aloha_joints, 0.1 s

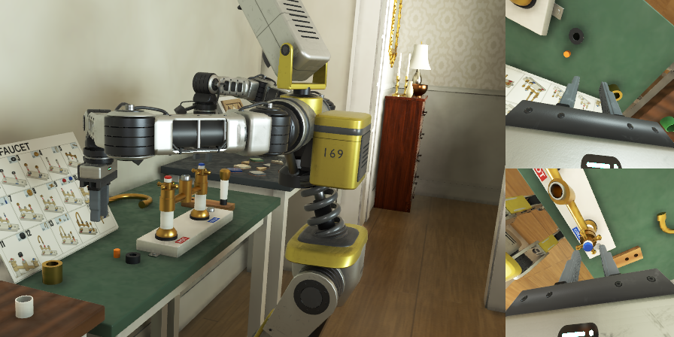R joints 100 41 -87 121 -79 94 5, 351 -122 214, 0 0 -100, 97 -25 0, 35. L joints 91 59 -95 107 -90 87 -117, 425 267 130, -1 0 -100, -25 97 0, 37. Torso joints 402. Base. Camera -290 1269 502, 32 -92 -20, -94 -34 6
[1.594, 1.032, -1.654, 1.872, -1.574, 1.512, -2.045, 0.34, 1.738, 0.716, -1.513, 2.108, -1.375, 1.646, 0.091, 0.32, 0.402, 0.000, 0.000, 0.000]

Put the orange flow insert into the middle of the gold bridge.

[1.503, 0.925, -1.687, 1.868, -1.656, 1.421, -1.932, 0.34, 1.746, 0.839, -1.490, 2.111, -1.359, 1.687, -0.036, 0.32, 0.402, 0.000, 0.000, 0.000]
